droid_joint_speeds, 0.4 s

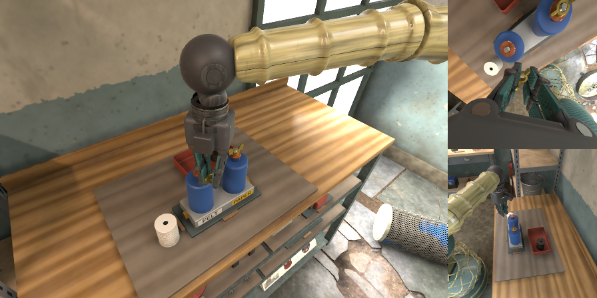R joints 124 16 82 102 -57 -84 -63, 590 166 216, -1 1 -100, -57 -82 0, 15. Torso joints 469. Camera 247 271 593, 71 -27 -65, -35 -94 1

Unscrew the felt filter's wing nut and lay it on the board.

[0.04, 0.00, -0.35, 0.49, -0.13, 0.53, 1.40, 0.92, 0.002]
